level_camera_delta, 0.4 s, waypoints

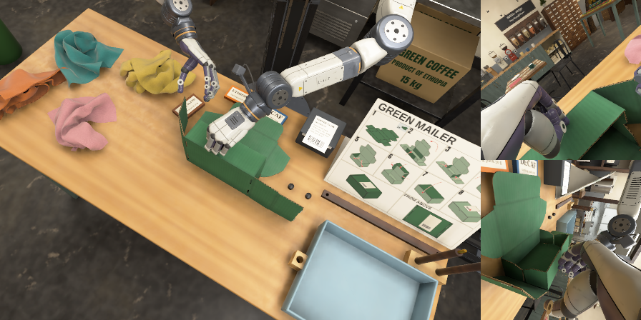R -78 700 538, -26 57 -78, 96 3 -29, 63, tips 15 7 124, 21 85 125, 4 85 125, -12 87 121, -27 88 109. L -24 727 387, -32 94 -13, 72 32 61, 0, tips 21 -44 80, 18 -43 122, 6 -43 74, -10 -41 66, -22 -39 60. Base. Camera 884, 6 90 43, 100 -7 0

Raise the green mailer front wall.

R479499504502494500493t500507500i500496500m500498500r500498500l500498500 L501516500501500498500t500500499i499503498m500500500r500500500l500500500 B500500500
